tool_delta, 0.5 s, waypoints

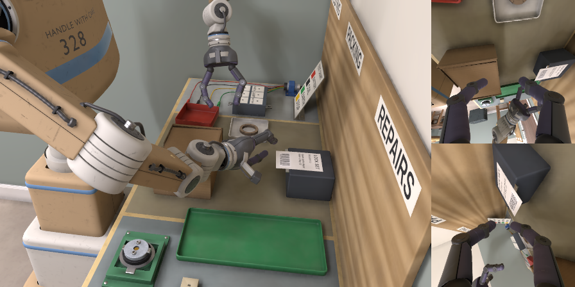R 133 541 804, 69 30 66, -44 90 5, 26, tips 0 -21 146, 0 21 147. L 27 501 970, 8 88 -47, 97 -17 -15, 56, tips 0 37 146, 0 -36 147. Base. Camera 1463, 1 55 83, 100 -1 0

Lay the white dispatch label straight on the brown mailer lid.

R512533519514500485498t500502500i500498499 L500499500500500500499t500499500i500500500 B500500500
